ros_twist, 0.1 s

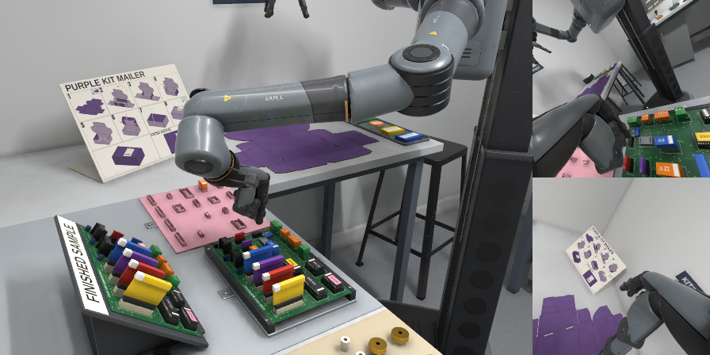R 508 -196 1238, 0 0 -100, 100 0 0, 96, tips 17 -13 122, 29 106 123, 6 107 125, -18 107 121. L 390 503 923, -5 -12 -99, 24 96 -13, 0, tips 24 -44 81, 24 -48 124, 6 -44 75, -13 -40 67. Base. Camera 159 1225 1342, 26 -88 -41, -96 -28 0

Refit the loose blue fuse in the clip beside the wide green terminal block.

right_twist: {linear: {x: 0.000, y: 0.000, z: 0.000}, angular: {x: 0.00, y: 0.00, z: 0.00}}
right_gripper: {position: 0.096}
right_thumb: {thumb_x: 0.000, thumb_y: 0.000, thumb_z: 0.000}
right_index: {index_x: 0.000, index_y: 0.000, index_z: 0.000}
right_middle: {middle_x: 0.000, middle_y: 0.000, middle_z: 0.000}
right_ring: {ring_x: 0.000, ring_y: 0.000, ring_z: 0.000}
left_twist: {linear: {x: -0.022, y: -0.024, z: 0.022}, angular: {x: 0.14, y: 0.05, z: 1.18}}
left_gripper: {position: 0.000}
left_thumb: {thumb_x: 0.000, thumb_y: 0.000, thumb_z: 0.000}
left_index: {index_x: 0.000, index_y: 0.000, index_z: 0.000}
left_middle: {middle_x: 0.000, middle_y: 0.000, middle_z: 0.000}
left_ring: {ring_x: 0.000, ring_y: 0.000, ring_z: 0.000}
cmd_vel: {linear: {x: 0.000, y: 0.000}, angular: {z: 0.00}}
